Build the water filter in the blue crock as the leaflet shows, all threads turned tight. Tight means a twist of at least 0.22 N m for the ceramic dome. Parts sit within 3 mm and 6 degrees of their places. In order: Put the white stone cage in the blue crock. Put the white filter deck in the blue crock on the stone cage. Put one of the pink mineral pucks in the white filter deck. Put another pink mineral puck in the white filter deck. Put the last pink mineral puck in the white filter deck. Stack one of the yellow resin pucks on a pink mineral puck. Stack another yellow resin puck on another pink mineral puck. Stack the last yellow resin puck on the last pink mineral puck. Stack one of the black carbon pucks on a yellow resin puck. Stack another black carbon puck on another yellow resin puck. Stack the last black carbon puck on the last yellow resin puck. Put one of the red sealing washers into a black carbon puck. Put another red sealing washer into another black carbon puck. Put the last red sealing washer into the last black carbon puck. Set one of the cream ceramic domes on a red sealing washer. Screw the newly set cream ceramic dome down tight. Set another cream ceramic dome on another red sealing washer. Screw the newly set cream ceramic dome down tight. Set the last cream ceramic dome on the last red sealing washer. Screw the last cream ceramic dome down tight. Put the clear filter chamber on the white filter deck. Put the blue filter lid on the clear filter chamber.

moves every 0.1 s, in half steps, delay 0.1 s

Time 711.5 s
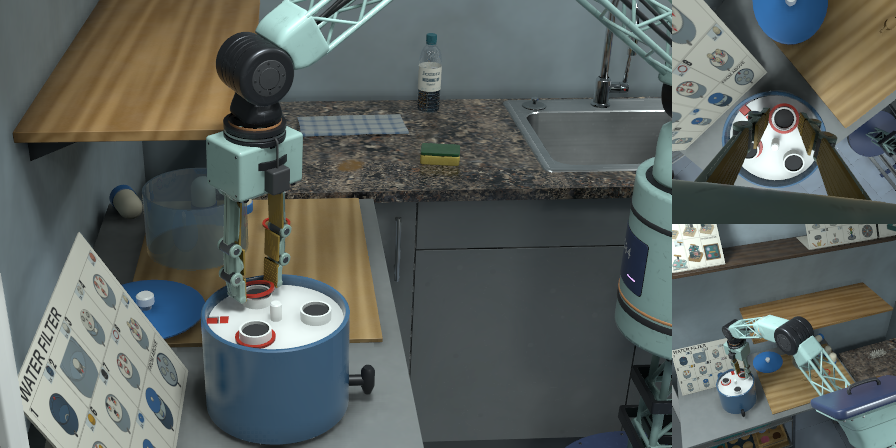C526 R471685589497600504572500569058e566551639

R504504498
R504502496504500504500
R502500496508500507500
R502502496509500509500
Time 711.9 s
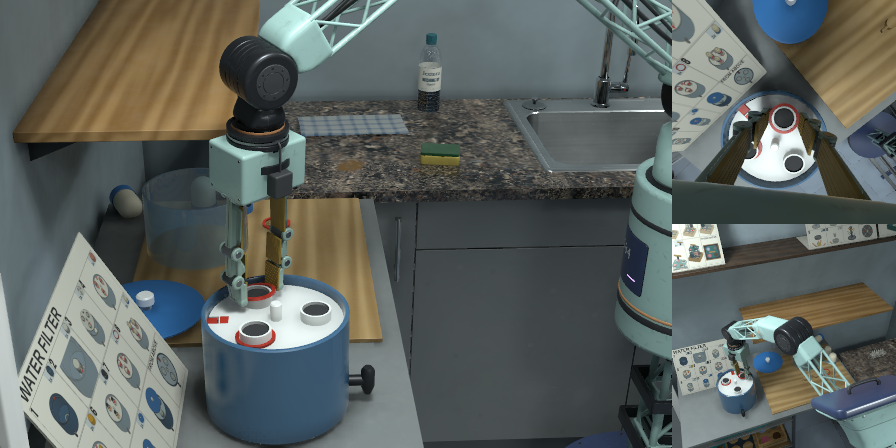C526 R472687588495600505572500569058e567550638

R502504496509500509500
R502504498509500509500
R502506498511500511500
R500508498
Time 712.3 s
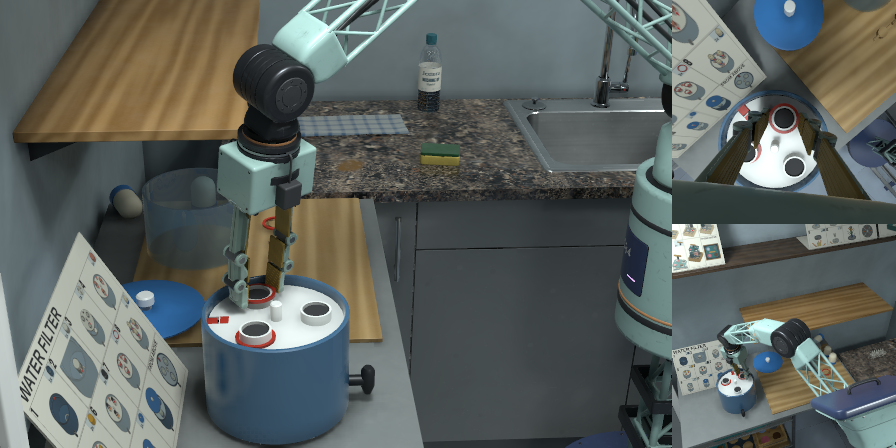C526 R472687588489599512572500569058e570550634

R500510500504500504500
R498506502
hold
hold
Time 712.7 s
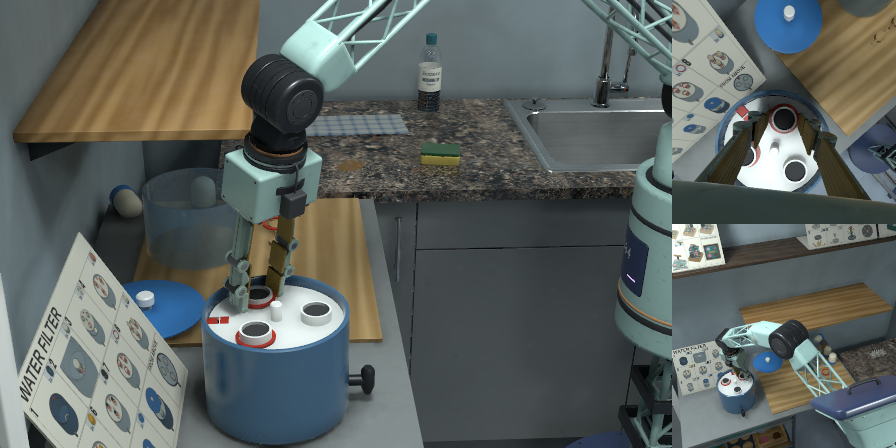C526 R472689588486598515572500569058e571550632

hold
R500502500500500500516
hold
hold
hold
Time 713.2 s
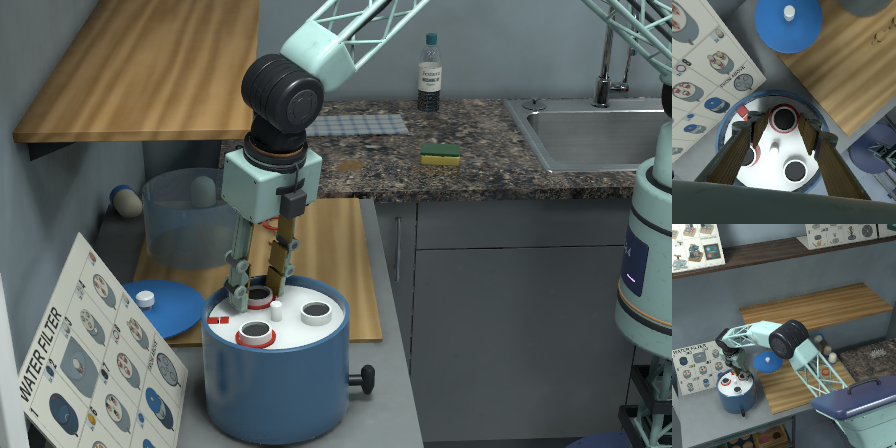C526 R472689588486598515572500569060e571550632

hold
hold
R500482500
R502462502
R515442519
